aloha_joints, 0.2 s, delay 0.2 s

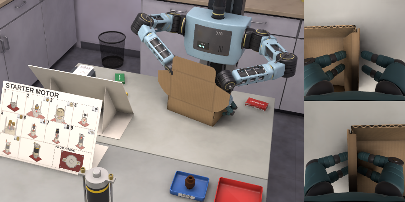R joints 109 18 -118 87 -50 79 154, 416 -47 12, -36 5 -93, 14 99 0, 12, tips 19 -14 108, 19 14 109, -19 14 109, -19 -14 109. L joints 94 42 -96 90 110 -95 -51, 452 171 24, -31 -9 -95, 13 98 -13, 26, tips 19 20 109, 19 -22 109, -19 -29 114, -19 24 109. Torso joints 598. Base. Camera 2009 495 1124, -76 -33 -56, -42 91 3
[1.648, 0.725, -1.680, 1.566, 1.917, -1.657, -0.882, 0.23, 0.019, 0.020, 0.109, 0.019, -0.022, 0.109, -0.019, -0.029, 0.114, -0.019, 0.024, 0.109, 1.900, 0.320, -2.053, 1.518, -0.871, 1.382, 2.682, 0.11, 0.019, -0.014, 0.108, 0.019, 0.014, 0.109, -0.019, 0.014, 0.109, -0.019, -0.014, 0.109, 0.598, 0.000, 0.000, 0.000]

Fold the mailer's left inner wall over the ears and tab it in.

[1.650, 0.653, -1.716, 1.509, 1.909, -1.750, -0.850, 0.18, 0.019, 0.012, 0.109, 0.019, -0.024, 0.109, -0.019, -0.029, 0.114, -0.019, 0.025, 0.110, 1.889, 0.318, -2.053, 1.506, -0.865, 1.387, 2.672, 0.11, 0.019, -0.014, 0.109, 0.019, 0.014, 0.109, -0.019, 0.014, 0.109, -0.019, -0.015, 0.109, 0.597, 0.000, 0.000, 0.000]
